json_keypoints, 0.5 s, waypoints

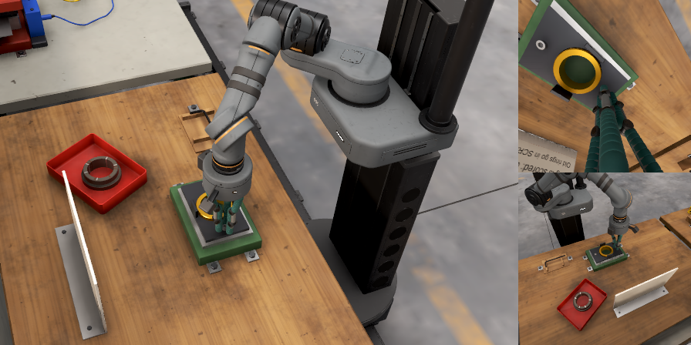R 480 202 66, 0 0 -100, -100 7 0, 12. Base. Camera 820 1041 1209, -30 -61 -73, -92 38 6
{"arm": {"points": [479.8, 202.7, 186.2, 495.7, 200.9, 66.2, 464.0, 203.2, 66.2]}, "base": [0.0, 0.0, 0.000]}

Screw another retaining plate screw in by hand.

{"arm": {"points": [480.0, 200.6, 186.1, 499.2, 187.6, 66.1, 460.4, 213.7, 66.2]}, "base": [0.1, 0.0, 0.000]}
